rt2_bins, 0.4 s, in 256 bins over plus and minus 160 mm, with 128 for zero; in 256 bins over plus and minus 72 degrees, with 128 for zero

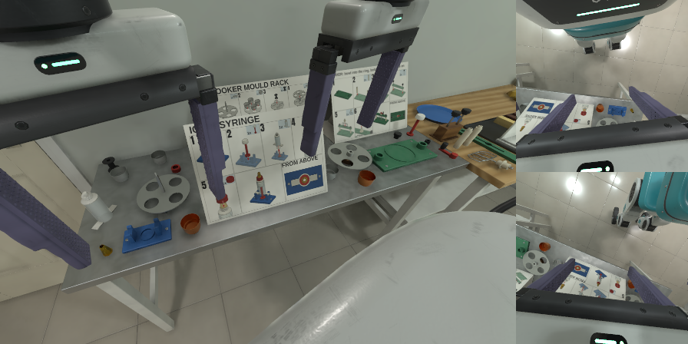R 300 -322 1174, 0 0 -100, 0 100 0, 128. L 303 -31 1178, 0 0 -100, 0 100 0, 128. Base. Camera 138 -46 1360, 59 -41 -69, -57 -82 0

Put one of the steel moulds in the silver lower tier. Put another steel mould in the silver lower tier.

0 127 128 128 128 128 128 0 128 128 128 128 128 128 0 160 125 107
